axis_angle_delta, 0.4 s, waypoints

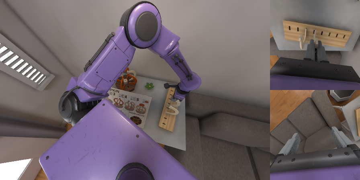R 262 -560 520, 0 0 -100, 0 100 0, 94. L 463 3 202, 0 0 -100, 96 27 0, 9. Base. Head 40 60. Camera 101 42 760, 38 32 -87, 64 -77 0

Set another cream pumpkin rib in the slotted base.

right position: 0.0 0.1 0.0; rotation: -0.89 -0.46 -0.02 0.1
left position: -2.4 16.7 2.4; rotation: 0.01 0.01 -1.00 15.8; gripper: 0.0
base: 0.0 0.0 0.0
